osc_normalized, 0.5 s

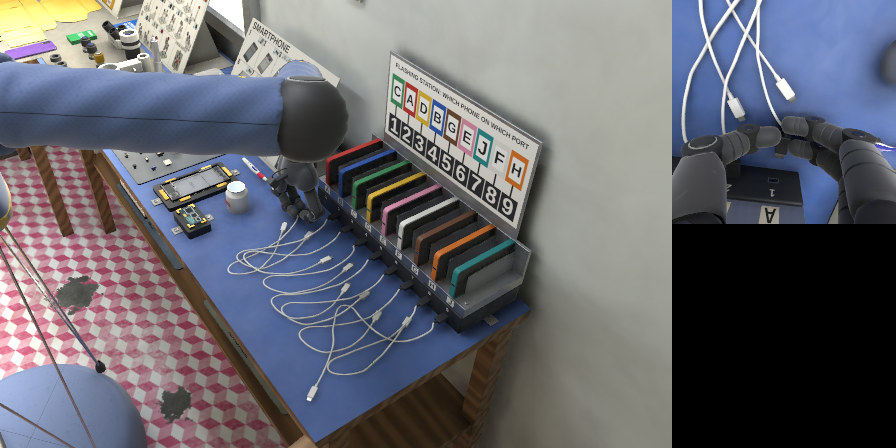R 737 -231 14, 3 1 -100, -7 100 0, 4, tips 0 -15 158, 15 6 159, -15 16 160. Base. Camera 107 -1206 1001, 45 60 -66, 81 -59 1

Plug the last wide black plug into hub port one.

[0.062, -0.037, 0.036, -0.044, -0.020, 0.099, 1.00, 0.000, 0.007, -0.001, 0.000, 0.000, 0.000, 0.000, -0.006, -0.001, 0.000, 0.000, 0.000]
